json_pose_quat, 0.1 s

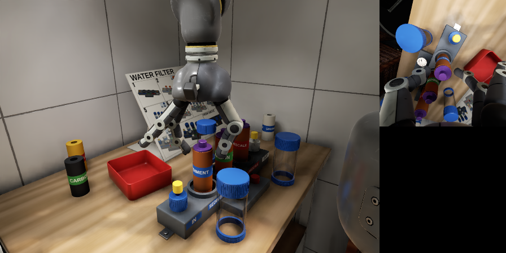R 474 146 867, -1 0 -100, 58 81 -1, 55, tips 0 -41 176, 30 123 159, 0 38 178, -30 123 159. Camera 41 310 1081, 90 -28 -34, -31 -95 -3
{"arm": {"position": [0.474, 0.146, 0.867], "rotation": [0.003, -0.305, -0.952, 0.002], "gripper": 0.055, "thumb": [0.000, -0.041, 0.176], "index": [0.030, 0.123, 0.159], "middle": [0.000, 0.038, 0.178], "ring": [-0.030, 0.123, 0.159]}}

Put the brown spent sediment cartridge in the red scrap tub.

{"arm": {"position": [0.475, 0.146, 0.863], "rotation": [0.002, -0.305, -0.952, 0.001], "gripper": 0.056, "index": [0.030, 0.125, 0.157], "middle": [0.000, 0.038, 0.177], "ring": [-0.030, 0.125, 0.157]}}
